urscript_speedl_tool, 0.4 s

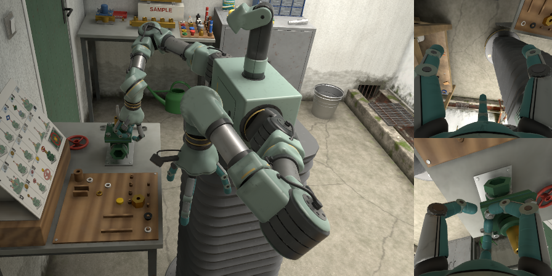R -230 856 1192, -10 99 7, -78 -12 61, 27, tips 0 -20 133, 17 10 132, -14 20 133. L 22 602 627, 0 100 0, -73 0 68, 142, tips 0 82 147, 71 -41 147, -71 -41 147. Base. Camera 967, 5 57 82, 100 -9 0

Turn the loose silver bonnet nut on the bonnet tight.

speedl(in_tool([0.028, 0.075, 0.005, -0.01, 0.00, 0.00]), a=5) # right
rq_move(215) # right
set_thumb([0.000, 0.000, 0.000]) # right
set_index([0.001, -0.002, -0.001]) # right
set_middle([0.000, -0.001, 0.001]) # right
speedl(in_tool([-0.001, -0.009, 0.001, 0.00, 0.00, 0.00]), a=5) # left
rq_move(0) # left
set_thumb([0.000, 0.000, 0.000]) # left
set_index([0.000, 0.000, 0.000]) # left
set_middle([0.000, 0.000, 0.000]) # left
set_base([-0.001, 0.002, 0.002])
